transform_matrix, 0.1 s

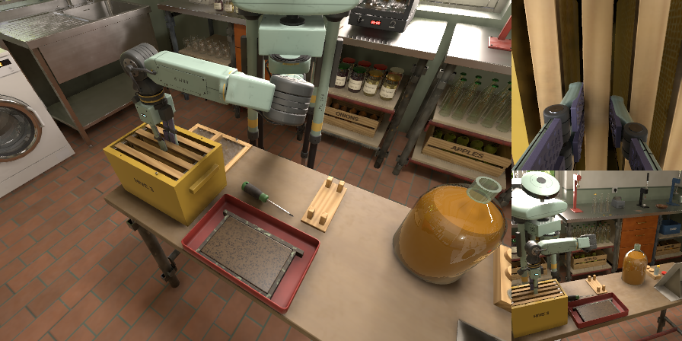R 489 -351 187, 0 0 -100, 91 -42 0, 21. Base. Camera 1078 -5 686, -70 -9 -71, -12 99 -1
matrix: 0.422 0.907 -0.003 0.489 0.907 -0.422 -0.002 -0.351 -0.003 -0.002 -1.000 0.187; gripper: 0.021
base: 0.000 0.000 0.000

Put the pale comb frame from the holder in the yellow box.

matrix: 0.422 0.906 -0.003 0.489 0.906 -0.422 -0.002 -0.351 -0.003 -0.002 -1.000 0.185; gripper: 0.012
